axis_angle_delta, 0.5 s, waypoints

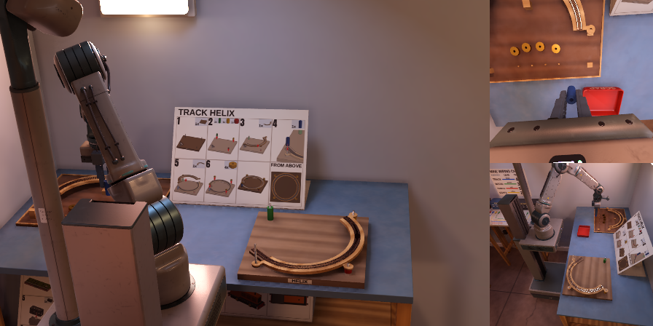R 476 283 157, 0 0 -100, 5 -100 0, 17. Base. Camera -1141 -486 1039, 88 20 -44, 20 -98 -5

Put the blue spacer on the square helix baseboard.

position: -6.2 -18.1 0.0; rotation: 0.04 0.00 -1.00 3.1; gripper: 0.0
base: 0.0 0.0 0.0
